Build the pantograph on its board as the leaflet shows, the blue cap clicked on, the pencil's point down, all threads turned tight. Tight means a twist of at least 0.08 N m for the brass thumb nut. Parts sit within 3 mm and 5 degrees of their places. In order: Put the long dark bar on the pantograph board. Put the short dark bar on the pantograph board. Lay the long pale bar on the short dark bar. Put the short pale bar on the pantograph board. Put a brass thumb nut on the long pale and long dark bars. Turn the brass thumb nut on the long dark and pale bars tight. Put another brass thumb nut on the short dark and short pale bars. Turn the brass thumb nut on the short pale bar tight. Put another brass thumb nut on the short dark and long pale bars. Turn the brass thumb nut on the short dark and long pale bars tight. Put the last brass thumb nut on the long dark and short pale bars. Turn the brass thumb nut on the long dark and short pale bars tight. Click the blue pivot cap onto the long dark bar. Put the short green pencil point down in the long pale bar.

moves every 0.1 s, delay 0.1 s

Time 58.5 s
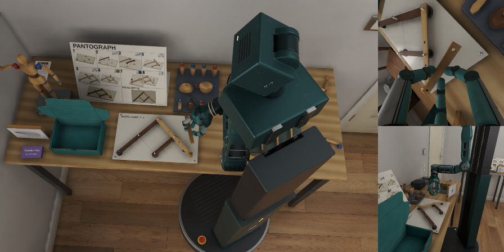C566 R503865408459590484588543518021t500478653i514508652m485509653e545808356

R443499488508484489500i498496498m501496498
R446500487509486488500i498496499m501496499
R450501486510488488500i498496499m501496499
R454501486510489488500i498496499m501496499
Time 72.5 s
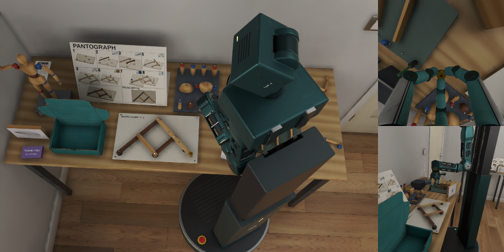C566 R545863419515598510402516489016t500485653i515508652m486508652e551808353

R433499512512467504500
R436500508511464504500
R440501505510463503500
R445501501507462502500
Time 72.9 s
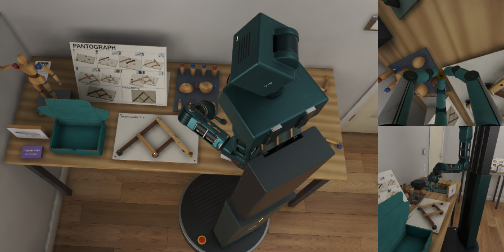C566 R518863423502595530417518448016t500485653i515508652m486508652e555808358

R448501499504462500500
R452502497500461498500
R454502498497461496500
R458502499495462494500
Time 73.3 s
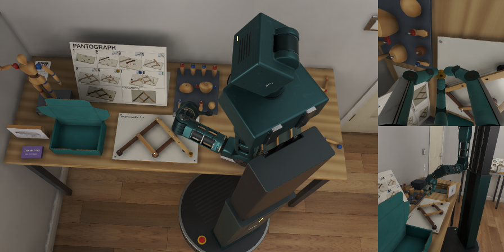C566 R497863422488595530455522413016t500485653i515508652m486508652e556808360

R461501502493463492500
R464502504492464491500
R465502506492464491500
R470502506493466491500
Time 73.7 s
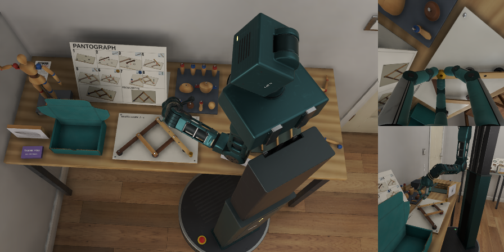C566 R482864423488598513506514401016t500485653i515508652m486508652e548809364

R474502506495468492500
R479502505496471494500
R483502504497475495500
R487502503498479496500
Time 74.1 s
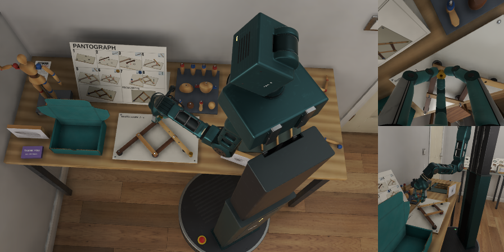C566 R472865424496600502549504413016t500485653i515508652m486508652e538809370

R491504501499484497500
R495507500499490498500
R498508500500495499500
R499506500
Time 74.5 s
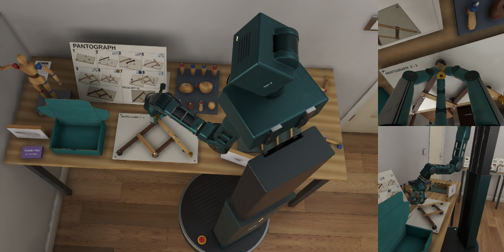C566 R468868425500600500566500424016t500485653i515508652m486508652e534808373

hold
hold
hold
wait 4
R500501501499500500500
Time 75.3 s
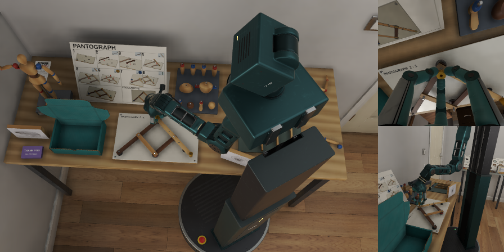C566 R468869425500600500566500425016t500485653i515508652m486508652e534808373

R500502502
R500503501
R501504500
R501505500
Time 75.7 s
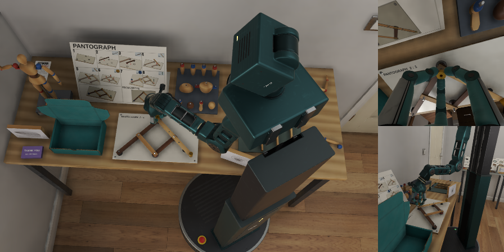C566 R468870425500600500566500425016t500485653i515508652m486508652e533808374

R501505500
R500504500
R500503500
R500502500
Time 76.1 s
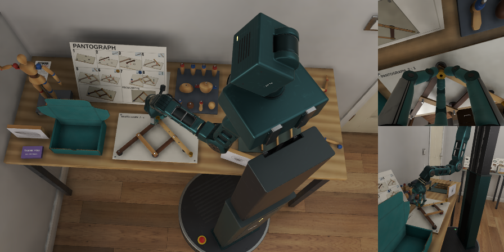C566 R468872425500600500566499425016t500485653i515508652m486508652e533808374

hold
hold
R500500500500512500500
R500501500500525500500
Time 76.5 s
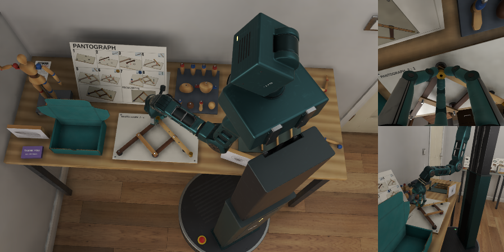C566 R468872425500600500565500424016t500485653i515508652m486508652e533808374

R500501500500539500500
R500501499500549500500
R500501499500555500500
R500501499500557500500
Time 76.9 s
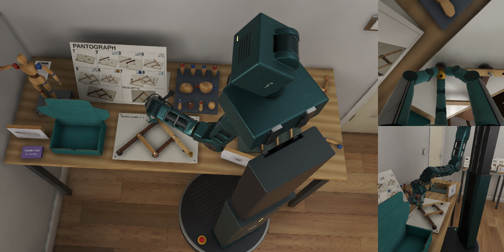C566 R469872425500600500513500401015t500484653i514508652m486508652e529807375

R499501499499558500500
R499501499499558499500
R499501499499558499500
R499501499499555499500
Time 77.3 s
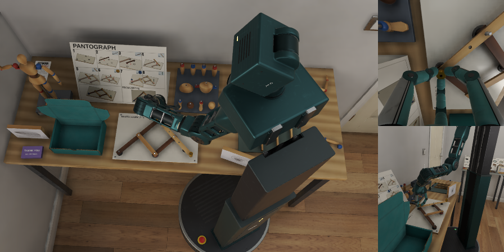C566 R469872425499600500436500423015t500484653i514508652m486508652e517803380

R500500500499537499500i493496497
R500500500499516500500
R500500500500503500500t500506497i494497497m507496496
Rt500505498i495497498m506497497
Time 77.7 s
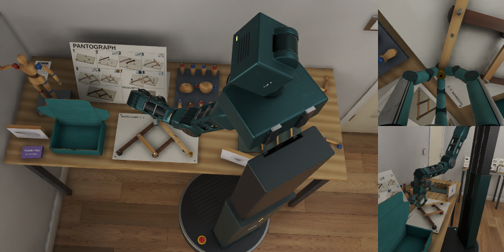C566 R468872425500600500409500458016t500485653i515508652m486508652e509798386

Ri495498498
hold
R500501500
hold
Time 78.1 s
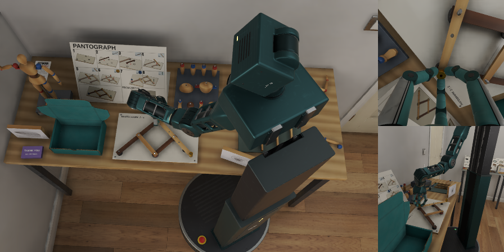C566 R468872425500600500410500457016t500484653i515509652m486508652e508798386

R500502499
hold
Rt500506497i493497497m507496496
Rt500507497i493496497m508496496
hold
Rt500504498i496498498m505498498
